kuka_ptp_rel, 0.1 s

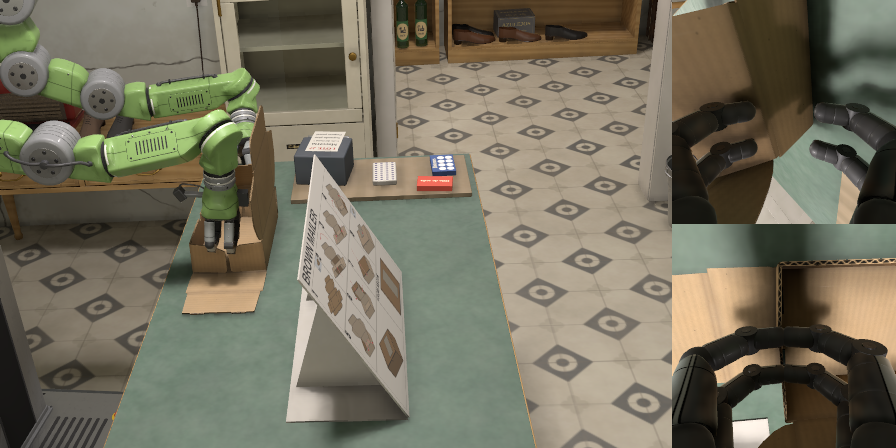R joints -8 14 51 35 52 -131 -39, 569 -111 57, -9 6 -99, -8 99 7, 0, tips 19 -5 128, 18 5 129, -18 5 129, -18 -5 129. L joints 17 -1 52 41 88 -112 -70, 571 140 66, 21 -75 -63, 13 66 -74, 45, tips 19 31 131, 18 -30 130, -18 -31 131, -18 31 131. Torso joints 769. Base. Camera 1050 -1591 949, -15 86 -49, 99 13 -6

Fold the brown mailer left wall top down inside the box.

L: PTP_REL {A1 -2.05, A2 -2.28, A3 1.24, A4 2.77, A5 -3.05, A6 2.35, A7 0.71}
L: GRIP(45.9)
